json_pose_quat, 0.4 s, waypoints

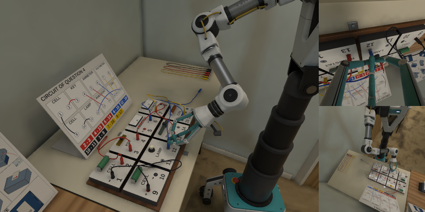R 475 139 86, 73 12 -67, 47 62 63, 12, tips 0 -2 198, 12 7 196, 18 -11 178. Base. Camera 444 753 711, 9 -79 -60, -99 -12 0
{"arm": {"position": [0.475, 0.139, 0.086], "rotation": [0.341, 0.373, 0.834, 0.222], "gripper": 0.012, "thumb": [0.000, -0.002, 0.198], "index": [0.012, 0.007, 0.196], "middle": [0.018, -0.011, 0.178]}, "base": [0.000, 0.000, 0.000]}

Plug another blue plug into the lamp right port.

{"arm": {"position": [0.475, 0.139, 0.085], "rotation": [0.340, 0.373, 0.834, 0.223], "gripper": 0.000, "thumb": [0.000, 0.004, 0.196], "index": [0.002, 0.001, 0.192]}}
